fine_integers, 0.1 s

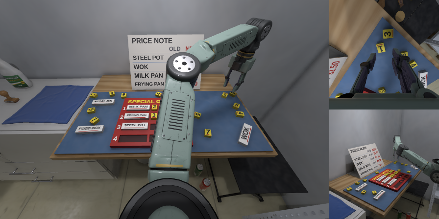R 788 -294 95, -2 0 -100, -73 -69 1, 42. Base. Head 4 46. Camera 236 6 461, 69 5 -72, 8 -100 0
78750,-29353,9526,28787,-12404,-214,4227,0,0,0,756,8002

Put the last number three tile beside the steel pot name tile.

81169,-33482,8326,29152,-11521,95,4227,2,4,1,759,8001
